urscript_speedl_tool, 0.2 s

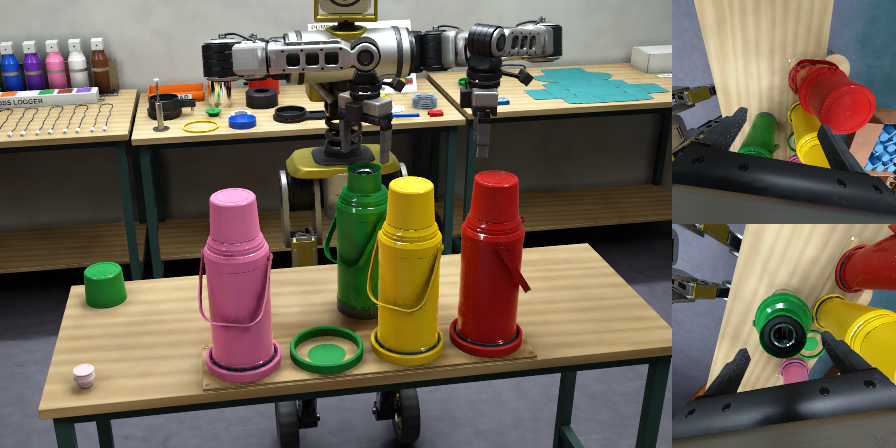R 53 600 1696, 0 100 0, 72 0 -69, 98. L 286 564 1637, 0 100 -1, -7 -1 -100, 97. Base. Camera 973, -1 41 91, 100 1 0

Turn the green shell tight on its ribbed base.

speedl(in_tool([0.001, 0.000, 0.130, 0.00, 0.00, 0.00]), a=5) # right
rq_move(28) # right
speedl(in_tool([0.000, 0.000, 0.000, 0.00, 0.00, 0.00]), a=5) # left
rq_move(31) # left
set_base([0.000, 0.000, 0.00])
